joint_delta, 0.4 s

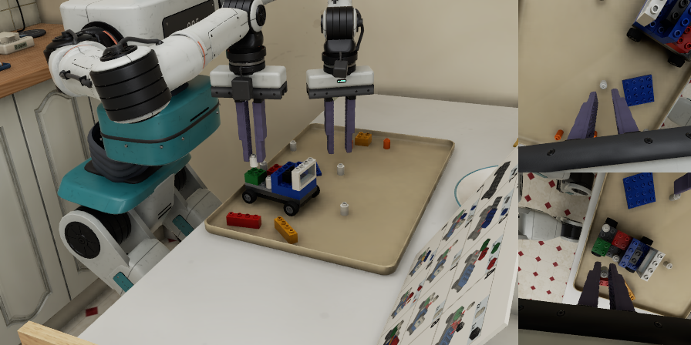R joints 98 39 -85 128 -79 95 -7, 323 -122 866, 0 -1 -100, 99 12 0, 14. L joints 107 21 -108 99 104 -76 10, 434 62 815, -1 0 -100, -90 -44 0, 26. Torso joints 236. Base. Camera 744 -976 1310, -39 80 -45, 91 40 -7

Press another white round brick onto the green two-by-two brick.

R479443479525471471604486 L496493500492496503500500 B500500500
